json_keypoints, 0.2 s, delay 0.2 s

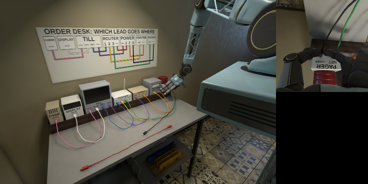R 680 -465 893, 48 -7 -88, 15 99 1, 5, tips 0 -15 158, 30 124 158, 0 13 160, -30 122 159. Base. Camera 67 530 1366, 68 -62 -40, -68 -73 -2
{"arm": {"points": [622.4, -456.6, 998.3, 677.6, -476.9, 893.0, 681.5, -452.2, 893.2], "thumb": [0.0, -15.4, 157.8], "index": [30.3, 123.6, 158.1], "middle": [0.0, 12.9, 160.1], "ring": [-30.3, 122.4, 159.2]}, "base": [0.0, 0.0, 0.000]}

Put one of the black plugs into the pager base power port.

{"arm": {"points": [630.6, -458.1, 998.4, 685.8, -478.5, 893.1, 689.7, -453.7, 893.3], "thumb": [0.0, -15.7, 158.2], "index": [30.3, 125.0, 157.1], "middle": [0.0, 13.4, 160.3], "ring": [-30.3, 124.8, 156.5]}, "base": [0.1, 0.0, 0.000]}
